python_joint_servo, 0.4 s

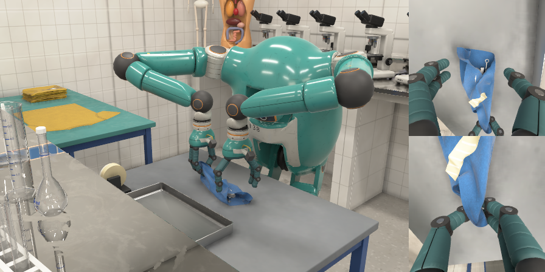R joints 98 67 -92 141 -106 74 -53, 306 -161 35, -1 -1 -100, 87 -49 -1, 0, tips 0 -9 147, 12 3 147, -12 4 148. L joints 109 40 -89 111 -92 74 55, 394 7 58, -2 -2 -100, 78 -63 -1, 91, tips 0 55 146, 12 -53 147, -12 -54 147. Torso joints 418. Base. Camera 1352 458 556, -82 -48 -31, -50 86 -1
right.servo_j([1.709, 1.163, -1.606, 2.461, -1.853, 1.284, -0.918])
right.gripper.move(0.000)
right.move_thumb(0.000, -0.009, 0.147)
right.move_index(0.012, 0.003, 0.147)
right.move_middle(-0.012, 0.004, 0.148)
left.servo_j([1.899, 0.702, -1.549, 1.936, -1.601, 1.291, 0.962])
left.gripper.move(0.091)
left.move_thumb(0.000, 0.055, 0.146)
left.move_index(0.012, -0.053, 0.147)
left.move_middle(-0.012, -0.054, 0.147)
torso.move(0.418)
base.move(0.000, 0.000, 0.000)

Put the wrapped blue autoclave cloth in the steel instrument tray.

right.move_thumb(0.000, 0.005, 0.140)
right.move_index(0.012, -0.007, 0.143)
right.move_middle(-0.012, -0.007, 0.142)
left.servo_j([1.899, 0.710, -1.563, 1.959, -1.632, 1.296, 1.026])
left.gripper.move(0.092)
left.move_index(0.012, -0.054, 0.147)
